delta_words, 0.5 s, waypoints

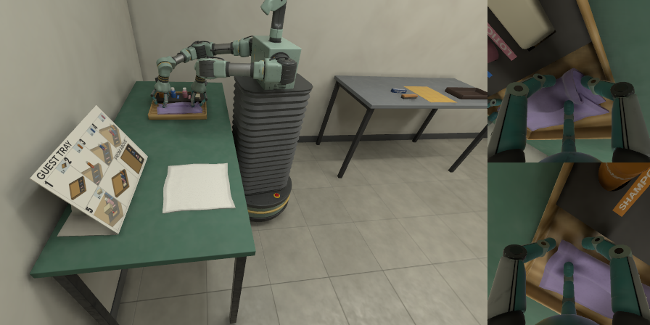R -474 683 1371, -20 98 -3, 97 21 14, 46, tips 0 -31 147, 28 16 147, -26 15 146. L -261 682 1404, -21 98 -3, 97 21 15, 48, tips 0 30 146, 28 -16 147, -29 -17 146. Base. Camera 715, 5 64 77, 100 -7 0

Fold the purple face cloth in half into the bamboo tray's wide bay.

R right 9 up 39 near 9 cw 2 tipright 1 open 5t500499500i500500500m496503501 L right 9 up 38 near 17 cw 2 tipright 1 close 10t500496499i492505497m506503498 B500500500
